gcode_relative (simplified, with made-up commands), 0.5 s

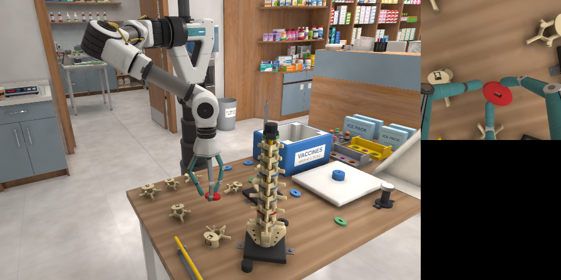R 556 -273 64, 1 0 -100, 80 60 1, 36, tips 0 -23 198, 23 11 199, -22 11 199. Base. Camera 1234 -706 566, -78 51 -36, 56 83 -3

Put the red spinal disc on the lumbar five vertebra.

G91 G1 X24.1 Y36.6 Z109.5 A0.1 B0.1 C13.9 S21.6
